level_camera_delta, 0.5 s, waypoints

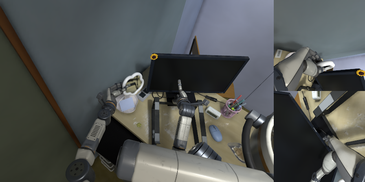R 292 812 616, -16 -5 99, 27 96 10, 96, tips 15 -36 106, 21 130 107, 4 131 108, -13 131 104, -31 125 83. L -18 759 571, 77 -1 64, 59 -38 -71, 12, tips 14 -32 124, 20 -58 123, 4 -60 125, -13 -63 122, -27 -64 109. Camera 1038, 5 81 58, 100 -6 0

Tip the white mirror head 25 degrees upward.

R500500501500500500500t500500500i500500500m500500500r500500500l500500500 L495506502487499491488t506474490i500502499m500506498r500504499l498505499
